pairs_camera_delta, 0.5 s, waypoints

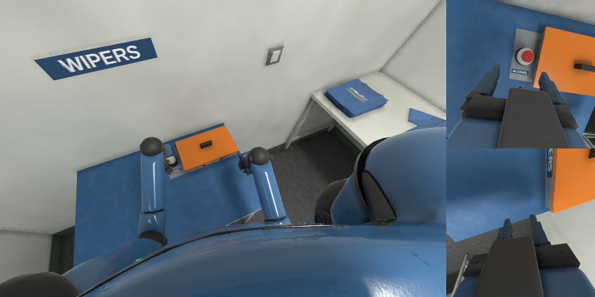R 102 89 817, -13 26 96, -38 -90 20, 40. L -283 41 797, -14 20 97, 92 -34 21, 85. Base. Head -16 58. Camera 853, 0 -53 -85

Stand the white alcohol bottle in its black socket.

R: position x=+0 y=+0 z=+0 | L: position x=-18 y=+77 z=-69 rotation rx=-0.1 ry=+0.1 rz=+0.1 | base forward=+0 left=+0 turn_left=+0.0 | head pan=+0.1 tilt=-0.1
